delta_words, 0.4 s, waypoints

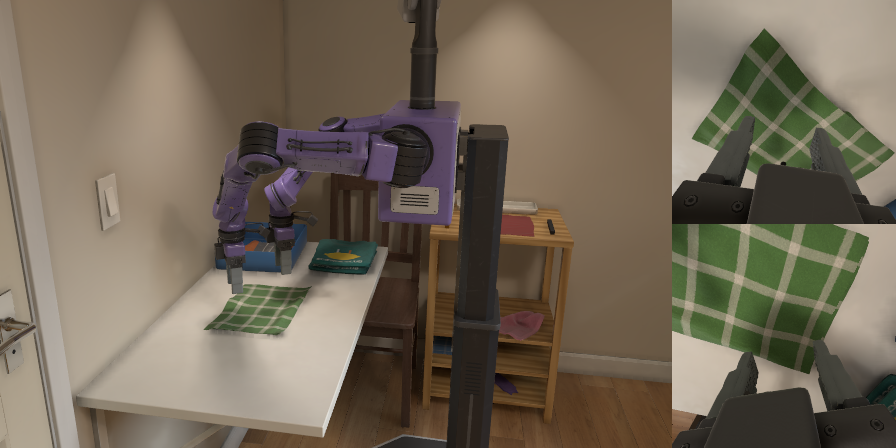R -152 648 1626, 0 100 1, -31 0 95, 60. L -268 647 1496, 1 100 0, -31 0 95, 60. Base. Camera 1526, 0 31 95, 100 0 0

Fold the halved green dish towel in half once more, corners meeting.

R right 20 down 42 near 70 cw 26 open 3 L left 16 down 42 away 58 cw 26 open 3 B500500500
